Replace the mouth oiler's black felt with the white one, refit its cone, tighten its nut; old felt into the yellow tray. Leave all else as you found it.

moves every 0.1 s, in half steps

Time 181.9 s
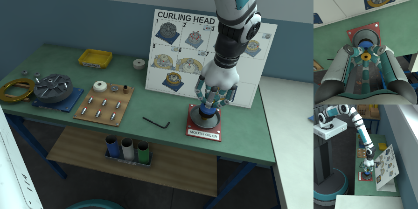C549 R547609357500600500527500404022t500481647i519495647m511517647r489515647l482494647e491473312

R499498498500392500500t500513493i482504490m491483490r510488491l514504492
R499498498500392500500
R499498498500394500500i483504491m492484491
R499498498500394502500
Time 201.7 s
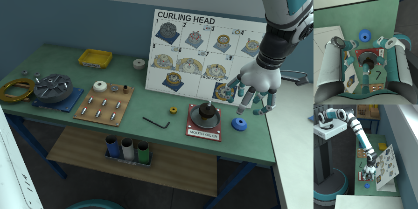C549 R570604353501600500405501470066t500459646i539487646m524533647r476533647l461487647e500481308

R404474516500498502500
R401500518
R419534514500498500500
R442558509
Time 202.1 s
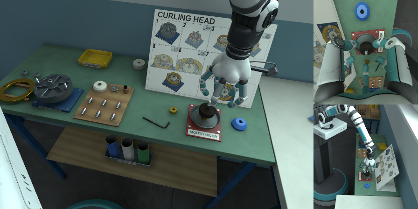C549 R551603356501600500405501469066t500459646i539487646m524533647r476533647l461487647e491471310

R468566503
R490560500
R500548498
R500536498500498500500
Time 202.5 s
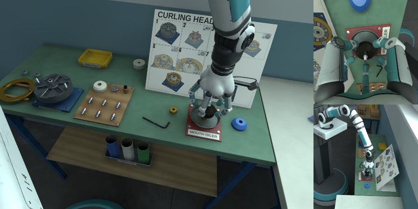C549 R547617357500600500405500469066t500459646i539487646m524533647r476533647l461487647e493478314

R500518498
hold
R499498496502500500500
hold
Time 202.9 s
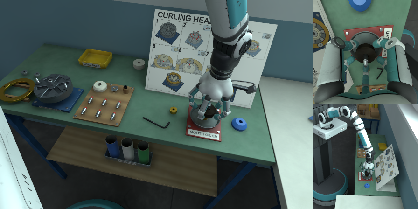C549 R547619357500600500405500468066t500459646i539487646m524533647r476533647l461487647e494480315

hold
Rt500501500i499500500m499498500r501499500l503501500
Rt500504500i496501500m497496500r503496500l506502500
Rm497496500
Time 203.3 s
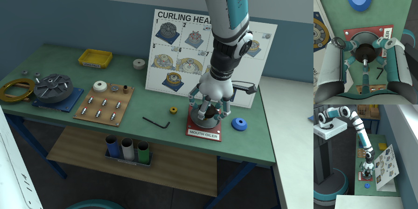C549 R547619357500600500405500468060t500462646i537488646m522531647r477531647l465489647e494480315

Rt500504500i496501500m497496500r503496500l506502500
Rt500504500i496501500m497496500r503496500l506502500
Rt500504500i496501500m497496500r503496500l501500499
Rt500499500i496502500m497495500r503496500l500500499
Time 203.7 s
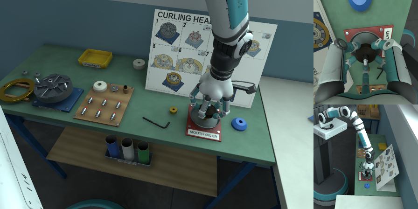C549 R547619357500600500405500468052t500464647i533489647m519527647r480527647l467489647e494480315

Rt500501500i500501500m499499499r501500500l503501499
R499496498m499499499r501499500l505502499
R500484498i500500499
R500468498r501499499l504501499
R499458498500504500500m499498499
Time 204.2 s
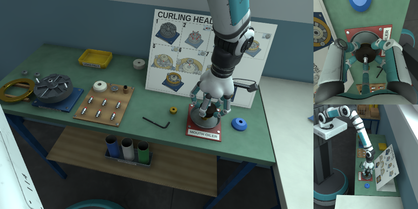C549 R547616357500600500405500468052t500465647i534489646m520527647r480527647l468490647e493478314

R499456498500510500500i499500500
R499454498500514500500
R496448499500518500500
R475444510500526500500i498500500r500499500
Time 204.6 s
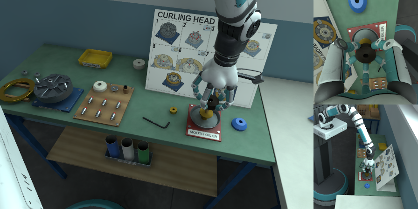C549 R546606357500600500403500477052t500464647i534489646m520527647r481527646l468490647e490471312

R451446525500534500500
R428460536500536500500
R416476544500538502500
R411488547500538502500
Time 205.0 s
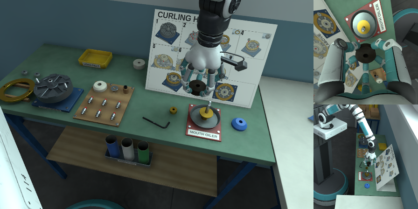C549 R535598364501600500400501500052t500464647i533489647m520527647r480527647l468490647e481464313

R411494547500538500500
R411498547500538500500
R411498547500538500500
R411498547502538500500
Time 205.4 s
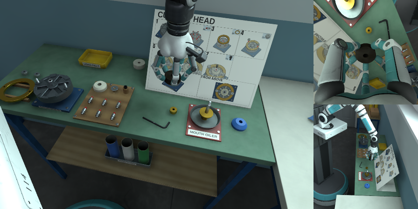C549 R513598376501600500405501532052t500464647i533489647m520527647r480527647l468490647e471461318

R411498547501538502500
R413498547500538502500
R414498549500538500500
R414498551502538500500
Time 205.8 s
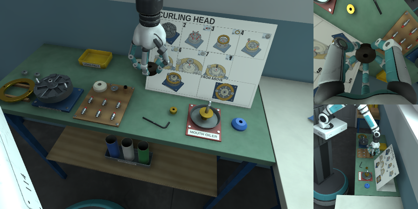C549 R494598387501600499418501557052t500464647i533489647m520527647r480527647l468490647e462461324

R415498554502538500500
R417498556500538500500
R418496559500538502500
R420496559501538502500
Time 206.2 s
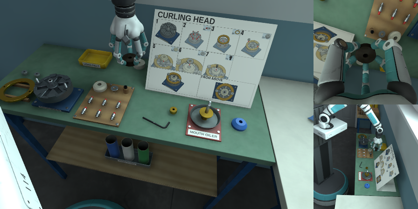C549 R476598400500600499437501578052t500464647i533489647m520527647r480527647l468490647e454464330

R422498562502538500500
R423498564502538500500
R423498564500538500500
R427498567500538500500
